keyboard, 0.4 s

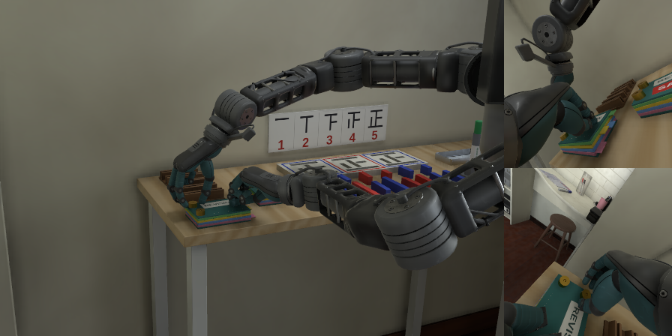R -123 497 1323, -1 100 -1, -91 -2 -41, 26, tips 15 26 124, 23 68 125, 6 68 125, -10 40 66. L -24 504 1332, -58 74 34, 64 67 -38, 0, tips 15 -48 122, 25 -50 126, 7 -51 126, -10 -41 62. Base. Camera 541, 0 30 95, 100 -2 0

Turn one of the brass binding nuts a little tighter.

R> d1 f1 x5 thumb 0 2 1 index 0 -4 0 middle 0 -5 0
